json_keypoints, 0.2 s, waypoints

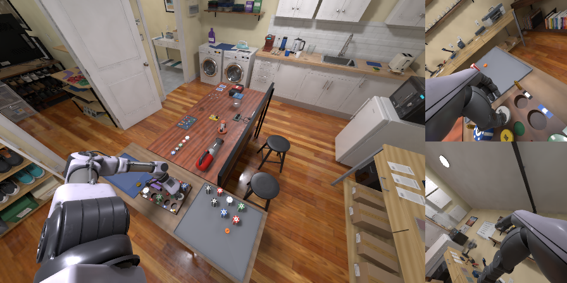R 318 -250 429, 88 0 -47, 47 0 88, 96, tips 15 -12 123, 26 105 124, 5 106 125, -16 106 122, -40 102 103. L 168 483 118, -1 0 -100, -43 90 0, 36, tips 15 -21 124, 23 -72 125, 5 -72 125, -11 -40 66, -27 -38 59. Base. Head 59 48. Camera 200 68 998, 34 57 -74, 86 -51 0
{"right": {"points": [211.9, -249.7, 485.3, 290.2, -249.8, 377.5, 345.0, -250.0, 479.8], "thumb": [15.0, -12.1, 123.1], "index": [25.9, 105.4, 124.4], "middle": [5.0, 106.4, 125.3], "ring": [-16.1, 106.2, 121.7], "little": [-39.7, 102.0, 103.2]}, "left": {"points": [168.6, 483.7, 238.3, 155.7, 508.7, 118.4, 179.8, 458.2, 118.3], "thumb": [14.9, -21.2, 124.1], "index": [22.8, -72.3, 125.0], "middle": [5.0, -72.1, 125.1], "ring": [-11.3, -40.3, 66.1], "little": [-27.0, -37.6, 59.4]}, "base": [0.0, 0.0, 0.000], "head": [1.034, 0.841]}

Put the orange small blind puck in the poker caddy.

{"right": {"points": [212.5, -249.4, 486.0, 289.3, -249.5, 377.1, 345.6, -250.6, 478.6], "thumb": [15.0, -12.0, 123.1], "ring": [-16.1, 106.2, 121.8]}, "left": {"points": [201.6, 429.1, 232.3, 192.1, 455.1, 112.2, 210.9, 401.8, 112.5], "thumb": [15.0, -20.8, 124.1], "index": [23.3, -72.8, 125.0], "ring": [-11.4, -40.4, 65.9], "little": [-27.3, -37.7, 59.2]}, "base": [0.0, -0.1, 0.000], "head": [1.031, 0.841]}
